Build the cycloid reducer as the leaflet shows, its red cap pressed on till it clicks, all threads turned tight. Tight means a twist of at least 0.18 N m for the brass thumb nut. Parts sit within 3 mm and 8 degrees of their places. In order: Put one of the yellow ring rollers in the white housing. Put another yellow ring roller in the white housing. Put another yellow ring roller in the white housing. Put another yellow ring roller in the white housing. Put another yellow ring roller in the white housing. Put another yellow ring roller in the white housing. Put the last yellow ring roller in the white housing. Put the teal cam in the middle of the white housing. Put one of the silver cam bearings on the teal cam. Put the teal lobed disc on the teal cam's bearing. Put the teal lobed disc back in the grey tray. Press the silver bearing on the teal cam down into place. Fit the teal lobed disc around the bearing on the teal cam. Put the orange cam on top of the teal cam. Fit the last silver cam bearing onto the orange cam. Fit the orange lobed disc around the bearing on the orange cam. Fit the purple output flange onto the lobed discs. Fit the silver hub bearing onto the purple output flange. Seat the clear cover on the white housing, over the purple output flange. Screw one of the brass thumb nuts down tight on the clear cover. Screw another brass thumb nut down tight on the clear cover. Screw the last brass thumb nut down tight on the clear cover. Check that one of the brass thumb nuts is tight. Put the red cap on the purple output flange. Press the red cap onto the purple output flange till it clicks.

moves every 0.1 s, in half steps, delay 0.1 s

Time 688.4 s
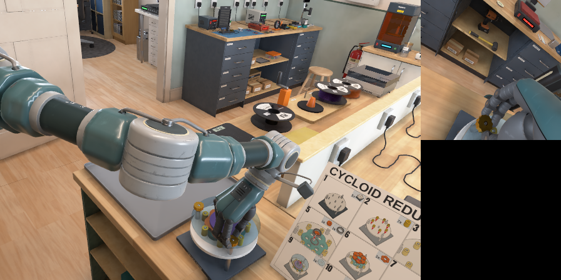C530 R527635374500600501417500444013t511532623i523563625m506557623r490542556l478542551e488563341

hold
Rt516535482
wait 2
Rt516535484m500490495
Rt509517495i500489497m500495498
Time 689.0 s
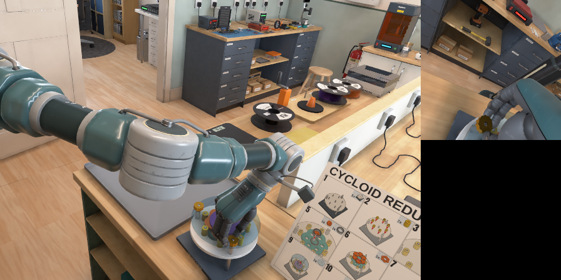C530 R527635374499600501414500448012t510532623i520563625m505556623r490543556l478542551e488563341

Rt500499500i500501500m501500500
Rm500501500
Rt501500499i499502500m500501500
Rt502500499i500503500m500502499
Rt502499500i500504500m500503500
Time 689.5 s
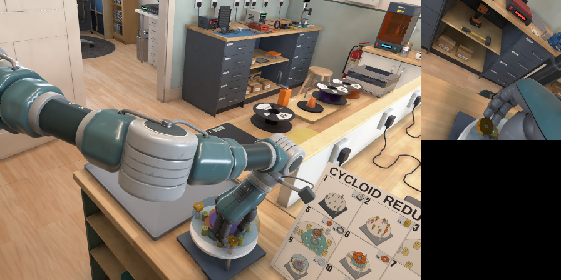C530 R528635373499600501414500449018t508528623i520565625m504558624r490543556l478542551e488563341

Rt504495500i501506500m501510500r500499502l500499503
Rt507495501i502504500m501511501r500498506
Rt508496501i503501500m502509501r500498504l501498506
Rt504499501m501503501r500498506
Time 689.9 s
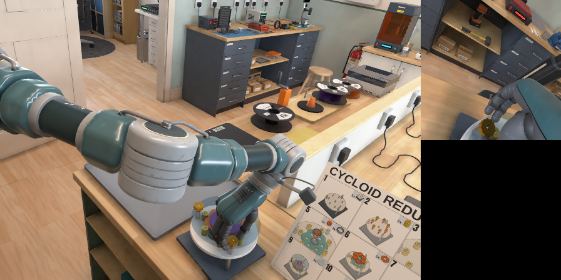C530 R528635372500600500414500449030t512524623i521570625m505568624r490542558l478541553e487563340

Rt500501501r500499505l500500503
Rl500500502
Rr500500502l500500502
R496496501r500500501
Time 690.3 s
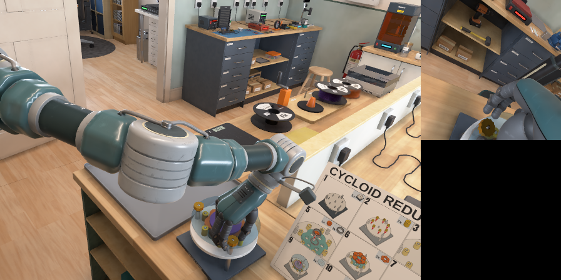C530 R528635372500600500414500449032t515523624i524570625m506571625r490540565l478540558e487563340

R496492501r500500501
R496484501
R498478499
R498474499
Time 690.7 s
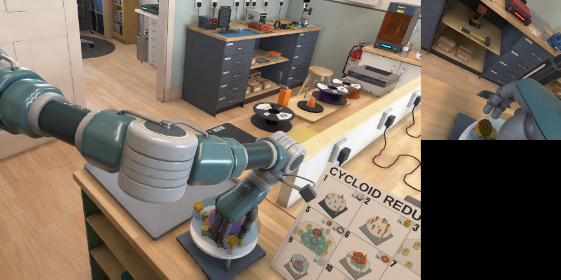C530 R528633373500600500414500449032t515523624i524570625m506571625r490540566l478539559e487562340

R496480501
R496490501
hold
hold
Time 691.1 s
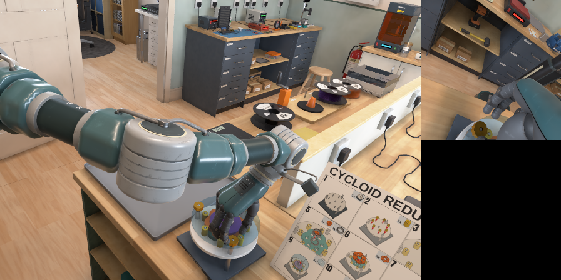C530 R528630373500600501414500449032t515523624i524570625m506571625r490540566l478539559e487562339

hold
Rt500499500i500503501m500498500
Rt500491501i499512502m499489494
Rt500478501i496525501m499476475
Rt500470499i494529498m500476461
Rt500473497i494523496m501488462
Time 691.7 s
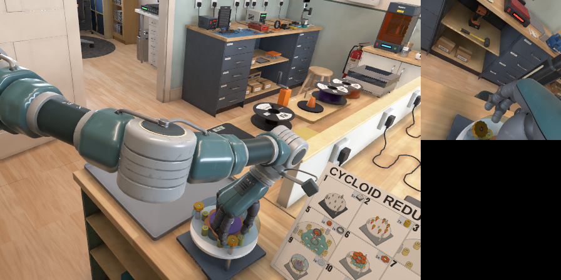C530 R528630373500600500414500449041t515514626i522583627m505557616r490540566l478539559e487562339

Ri495512497m501496475
Rm501500489
Rm500499495
hold
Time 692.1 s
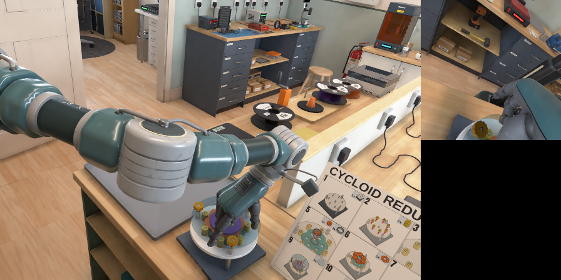C530 R528630373500600500414500449072t515488623i515606624m506544576r490540566l478539559e487562339

hold
R494478507501494498500t500510502i500491502
R489462518501484498500t500515502i500485502
R478468546500462500500t500517501i500484501
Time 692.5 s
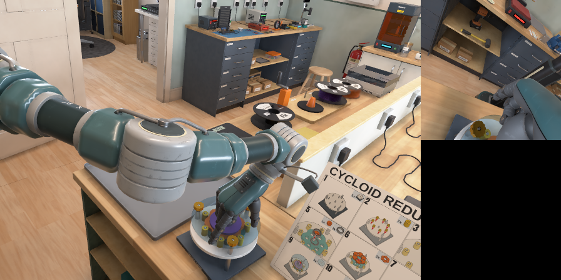C530 R528627373500600501415501447065t515492624i515600625m506543574r490540566l478539559e487561339

R470488575500442500500t500512500i500488500e517492534
R464506594498426499500t500511500i500489500e523492548
R461516599498420499500t500512500i500488500e521496556
R457522598500416500500t500513500i500488500
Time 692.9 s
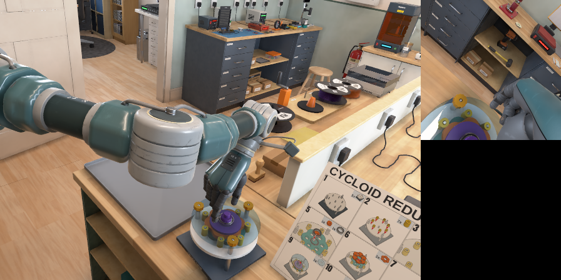C530 R522626389500600500446500416039t515510624i515583626m506543574r490540566l478539559e489559345

R457522598500416500500t500504500i500497500
R457520596500418500500t501517497i501484497m500500498r500500498l501500498
R459520598500418500500t501500500i500497500m501500500r500499500l501500500
R459522598499418502500t500499500m500500501r500500501
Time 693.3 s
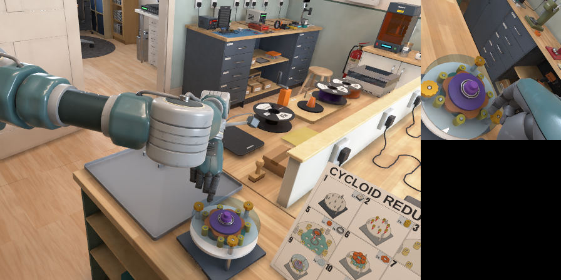C530 R513631409500600500502500400017t515524624i516569624m506543573r490540565l479539559e493560357

R459522598500416500500t499496501m500500501r500500501
R459520598500416500500
R459520598500418500500t500501500
R459520598500418500500
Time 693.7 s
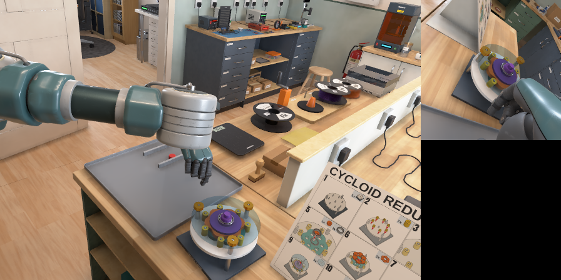C530 R505635429500600500559500419022t515521624i515572626m506543574r490540566l479539559e495561371

R459522598502418501500
R459520598502418501500
R459522598500418500500
R459520598500416500500
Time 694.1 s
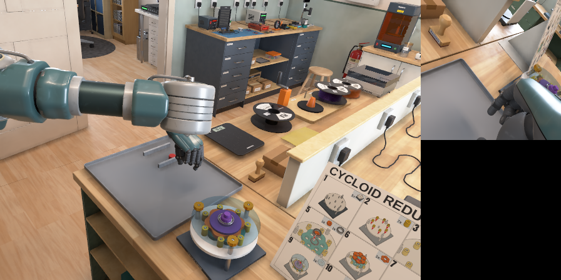C530 R497640450499600499594500465022t515521624i515572626m506543574r490540566l479539559e495562383

R459522598500416500500
R459520598502418501500
R459522596502418501500
R463524591502422501500
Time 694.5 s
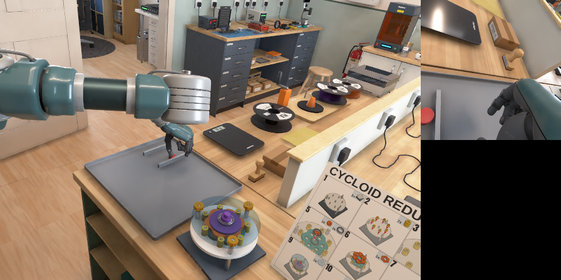C530 R488645471500600499597501524022t515521624i515572626m506543574r490540566l479539559e494563393

R468526582500430500500
R476534560500450500500e487470552
R486536535502470501500
R496522515502488501500
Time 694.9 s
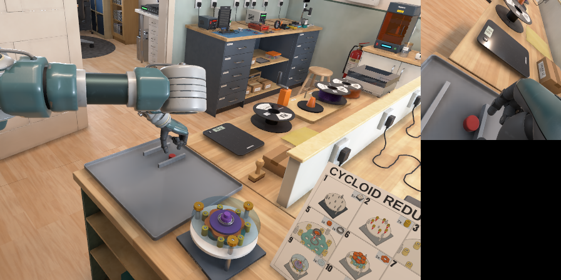C530 R482651485501600498577501564022t515521624i515572626m506543574r490540566l479539559e491562402

R498510501
hold
hold
R499514504502502501500
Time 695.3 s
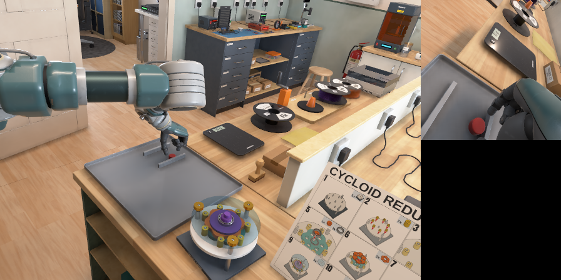C530 R482653486500600499575501566022t515521624i515572626m506543574r490540566l479539559e491561404

R500528506
R501534504502502501500
R499526502
R498514499
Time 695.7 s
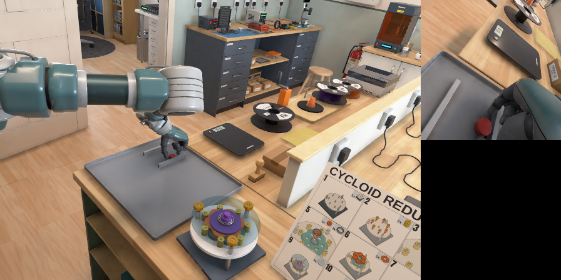C530 R483659488499600500576500565022t515521624i515572626m506543574r490540566l479539559e490564406

hold
hold
Rt500502500i500497500
R498500499t500505500i500495500
Ri500495500
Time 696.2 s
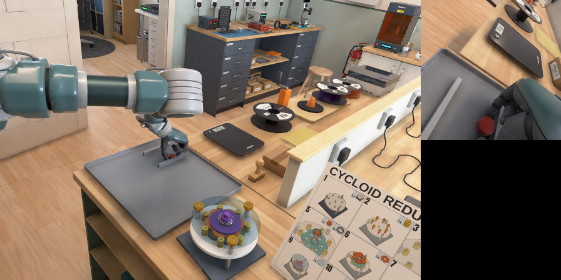C530 R483660487499600500576500565020t515522624i515571626m506543574r490540566l479539559e490566406

Rt500504500i500494500
Rt500504500i500494500
Ri500494500
Rt500499500i500498499
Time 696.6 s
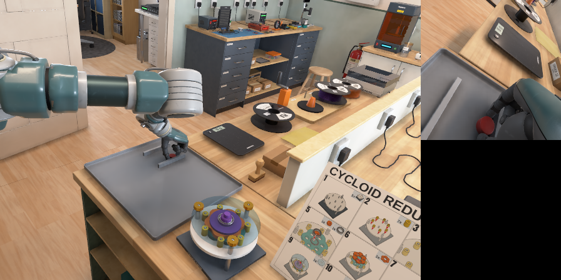C530 R483660488500600500576500565013t515527624i515565626m506543574r490540566l479539559e490566406

Rt501506499i501492498m500500499r500500499
Rt501513497i502487496m500500497r500500497l500500497
Rt501518495i502483495
R498494499i502485495m500500497r500500497
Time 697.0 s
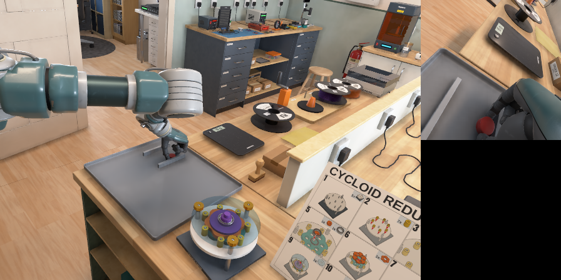C530 R483660487499600500576500565011t515527624i516563625m506543572r490540564l479539558e490566406

R498472501t502518495i503484495m500500497r500500497l501500498
R499448498m500500497r500500497l501501498
R510436474500502500500m500500497r500500497l501501498
R521438444500504500500m500500497r500500497l500500498
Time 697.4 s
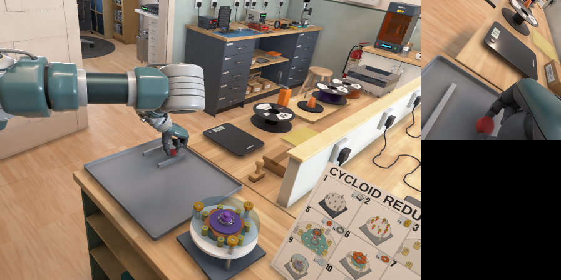C530 R483653487500600500576500565010t515528624i517563626m506544569r490540561l479540555e491562404

R533450416500508500500
R539464403500508500500i501483494m500500497r500501497l500500498
R542472400500508500500
R542474400500508500500e505496383
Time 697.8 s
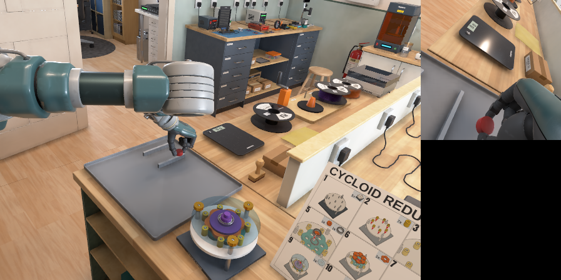C530 R491644470500600501579500561010t515528624i516562625m507544565r490540558l479540553e495555387

R540474397498508499500m500501498r499501499l500501499e497500374
R540474397498506499500e487504373
R542472400498506499500e477514372
R544470400500508500500r500502499l500501499e468510376
